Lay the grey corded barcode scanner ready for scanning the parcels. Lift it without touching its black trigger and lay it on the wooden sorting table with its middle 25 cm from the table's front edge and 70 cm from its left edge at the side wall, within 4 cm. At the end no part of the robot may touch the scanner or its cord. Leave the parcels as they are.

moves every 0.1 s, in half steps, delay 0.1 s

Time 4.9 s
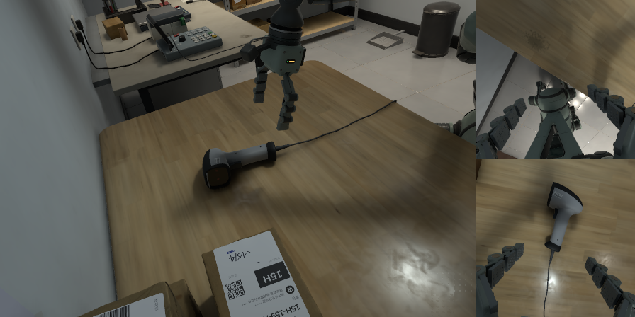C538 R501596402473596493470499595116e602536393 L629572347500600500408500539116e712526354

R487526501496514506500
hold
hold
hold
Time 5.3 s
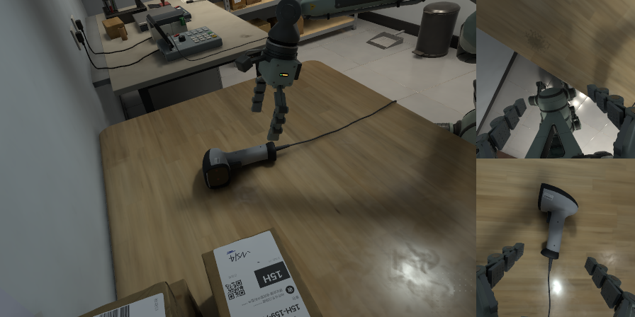C538 R498601403470595493478500598116e600538391 L629572347500600500408500539116e712526354

hold
R500504500500500500489
R497528497
R493554494500500500475
R491566495
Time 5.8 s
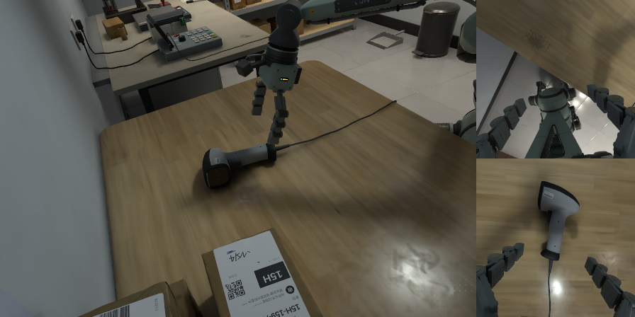C538 R498605402470595493478500598116e600539391 L629572347500600500408500539116e712526354

R492564497500500500470
R493548499
R495530498
R499512498
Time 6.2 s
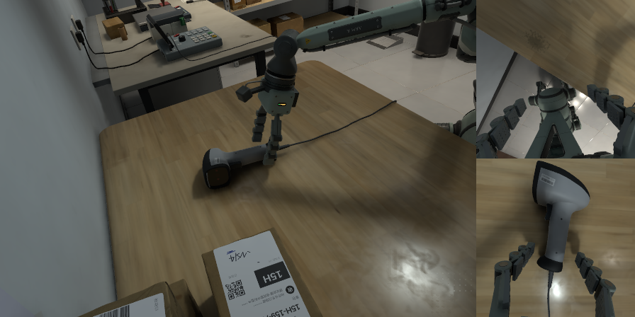C538 R496617402470595493478500598085e597544389 L629572347500600500408500539116e712526354

hold
R500500500
R500500500500500500460
R500500500500500500460
R500500500500500500460
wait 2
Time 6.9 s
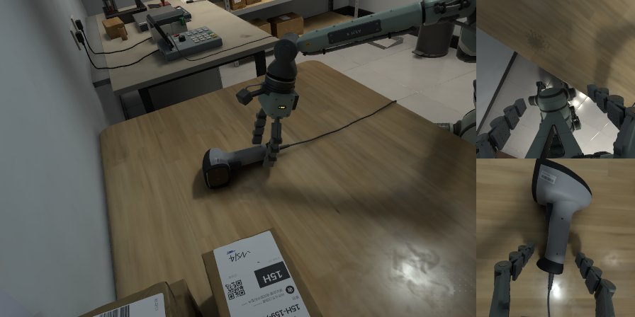C538 R496618401470595493478500598085e597545388 L629572347500600500408500539116e712526354

R500500500500500500460
R500500500500500500460
R500500500500500500460
R500500500500500500460
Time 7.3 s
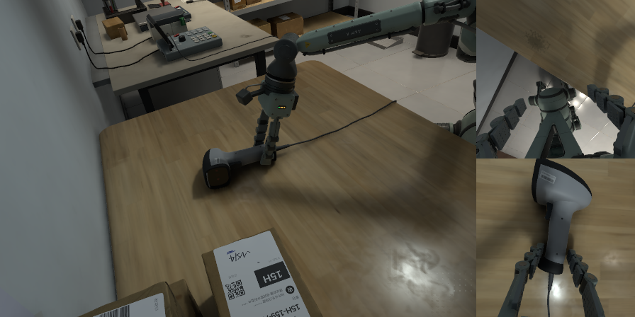C538 R496618401470595493478500598044e596545388 L629572347500600500408500539116e712526354

R500500500500500500490
R500500500500500500490
R500500500500500500490
hold
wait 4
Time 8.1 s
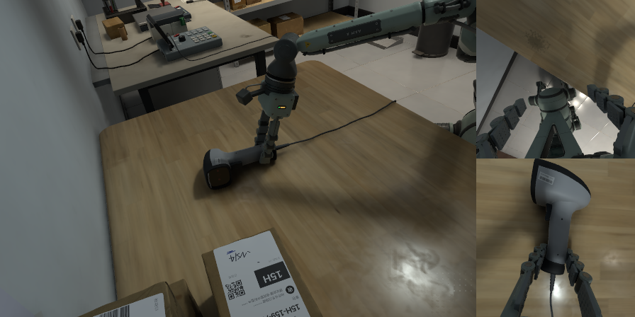C538 R496618401470595493478500598039e596545388 L629572347500600500408500539116e712526354

R500476500e503488507
R502452499e509478511
R511432495e518474507
R518430492e527476502
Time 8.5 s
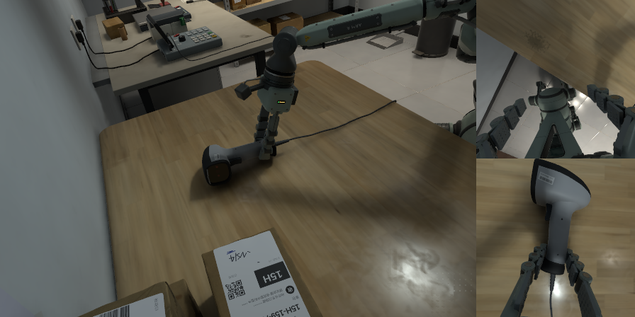C538 R496613401470595493478500598039e597543390 L629572347500600500408500539116e712526354

R512454493e518484501
R504484498
R500500500
hold
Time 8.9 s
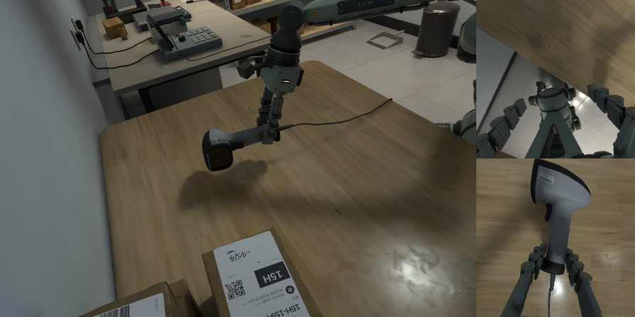C538 R499603400470595493478500598039e601539390 L629572347500600500408500539116e712526354

hold
hold
hold
hold
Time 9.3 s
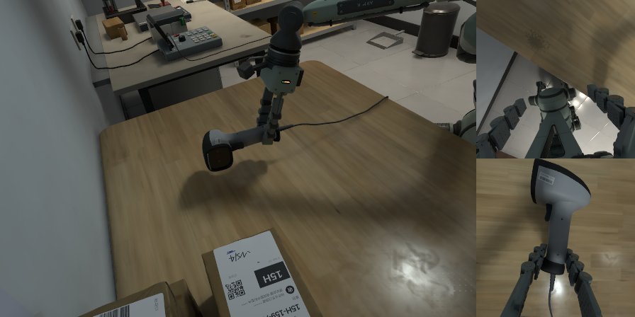C538 R499603400470595493478500598039e601539390 L629572347500600500408500539116e712526354

hold
R524496494501488502500
R547494488501474502500
R568492482500466500500
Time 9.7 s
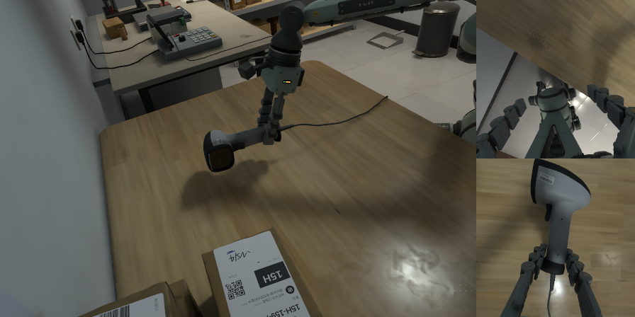C538 R500603400470595492474500597039e603538390 L629572347500600500408500539116e712526354

R578494480500464500500e562462504
R582494478500462500500e567460508
R585494479500462500500e565466509
R585498479502462499500e563470510
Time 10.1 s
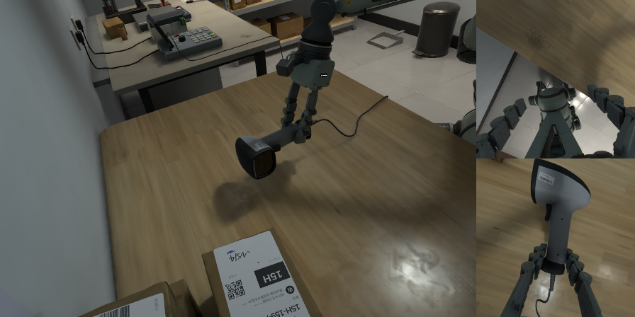C538 R517602395472595484449500586039e616530390 L629572347500600500408500539116e712526354

R585500479502462499500
R584502477499462498500
R582506478499462498500
R578516480499462498500e550482516
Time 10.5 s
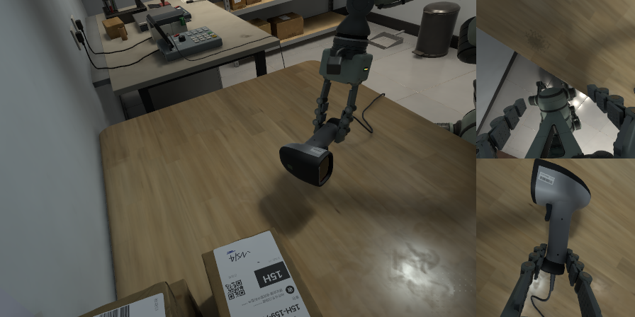C538 R535602391478595477427499568039e631525392 L629572347500600500408500539116e712526354

R573528482499464498500e538484518
R551542487499466498500e512490512
R527552493500470500500e486496508
R510548498500484500500
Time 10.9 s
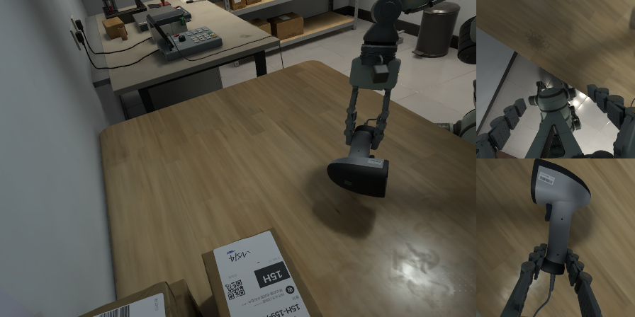C538 R550608387486595473411499545039e639522395 L629572347500600500408500539116e712526354

R504536498
R500524500
R498516501
hold
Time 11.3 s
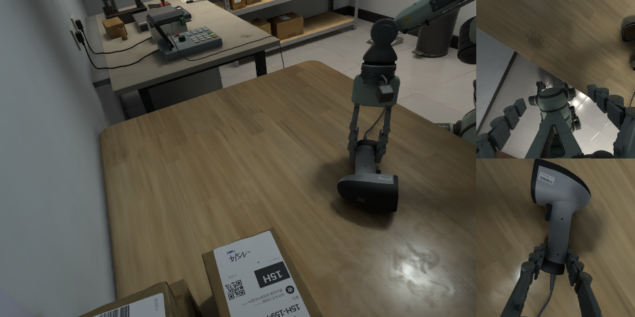C538 R552617387488595472408499538039e636523394 L629572347500600500408500539116e712526354

hold
R500500500500498500500
hold
hold
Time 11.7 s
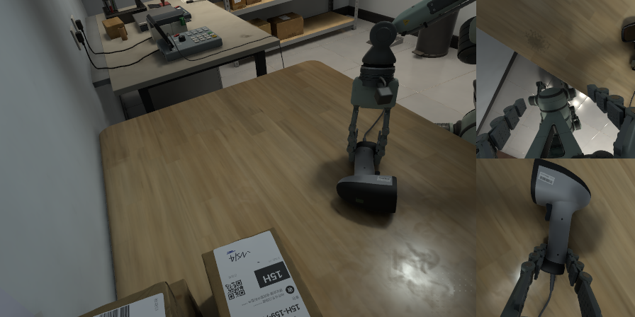C538 R552618387488595472408499538039e635523394 L629572347500600500408500539116e712526354

hold
hold
R502502499500500500540
R502502499500500500540
